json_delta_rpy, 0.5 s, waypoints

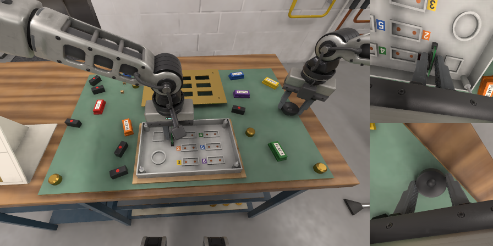R 486 -338 36, 0 1 -100, -47 -88 0, 48. L 383 37 35, 0 0 -100, -5 100 0, 14. Base. Head 0 53. Camera 114 0 451, 60 0 -80, 0 -100 0

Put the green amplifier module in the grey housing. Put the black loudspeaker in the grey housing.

{"right": {"position": {"x": -7.6, "y": 19.8, "z": 49.5}, "rotation": {"roll": 0.1, "pitch": -0.1, "yaw": 0.0}, "grip": 0.35}, "left": {"position": {"x": 0.8, "y": 1.9, "z": 28.0}, "rotation": {"roll": 0.0, "pitch": -0.1, "yaw": 0.0}}, "base": {"forward": 0.0, "left": 0.1, "turn_left": 0.0}}
